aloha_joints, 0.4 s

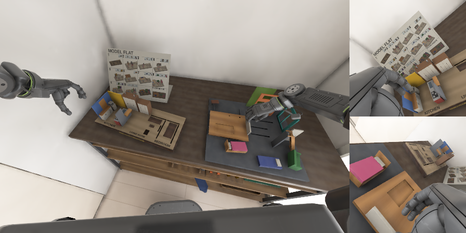R joints 84 64 -115 61 143 -66 -110, 496 -429 104, 7 -2 -100, 8 100 -1, 26, tips 13 20 104, 18 58 105, 4 58 105, -11 59 103, -24 61 92. L joints 113 86 -99 128 79 -69 36, 442 309 329, -1 0 -100, -99 17 1, 62, tips 13 -2 104, 20 -76 105, 5 -76 105, -8 -34 55, -18 -33 50. Torso joints 758. Base. Camera 128 -5 641, 61 -3 -79, -6 -100 0
[1.973, 1.495, -1.736, 2.241, 1.380, -1.202, 0.626, 0.77, 0.013, -0.002, 0.104, 0.020, -0.076, 0.105, 0.005, -0.076, 0.105, -0.008, -0.034, 0.055, -0.018, -0.033, 0.050, 1.474, 1.110, -2.002, 1.071, 2.502, -1.146, -1.918, 0.32, 0.013, 0.020, 0.104, 0.018, 0.058, 0.105, 0.004, 0.058, 0.105, -0.011, 0.059, 0.103, -0.024, 0.061, 0.092, 0.758, 0.000, 0.000, 0.000]

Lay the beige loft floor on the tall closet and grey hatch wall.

[1.973, 1.495, -1.736, 2.240, 1.380, -1.202, 0.626, 0.76, 0.013, -0.003, 0.104, 0.020, -0.076, 0.105, 0.005, -0.076, 0.105, -0.008, -0.034, 0.055, -0.017, -0.033, 0.050, 1.420, 1.084, -1.990, 1.030, 2.526, -1.130, -1.955, 0.32, 0.012, 0.020, 0.104, 0.018, 0.059, 0.105, 0.004, 0.058, 0.105, -0.011, 0.059, 0.103, -0.023, 0.061, 0.092, 0.758, 0.000, 0.000, 0.001]
